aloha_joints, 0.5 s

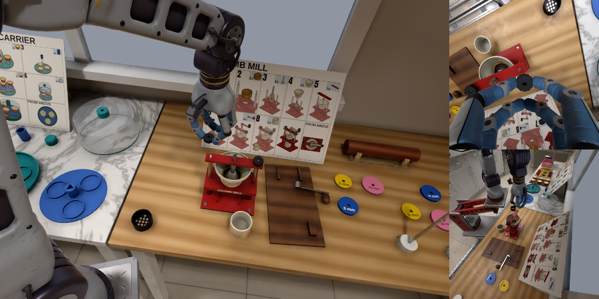R joints 52 7 112 0 59 -99, 582 -349 238, 2 -2 -100, 67 74 0, 20, tips 18 -17 146, 18 19 146, -18 6 142, -18 -5 142. Torso joints 345. Base. Camera 126 -239 708, 63 -20 -75, -23 -97 7
[0.901, 0.127, 1.961, 0.005, 1.028, -1.735, 0.16, 0.018, -0.017, 0.146, 0.018, 0.019, 0.146, -0.018, 0.006, 0.142, -0.018, -0.005, 0.142, 0.345, 0.000, 0.000, 0.000]

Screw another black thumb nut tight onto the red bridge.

[0.885, 0.171, 1.977, -0.001, 0.992, -2.249, 0.04, 0.018, -0.001, 0.139, 0.018, -0.004, 0.136, -0.018, -0.005, 0.137, -0.018, 0.005, 0.137, 0.345, 0.000, 0.000, 0.000]
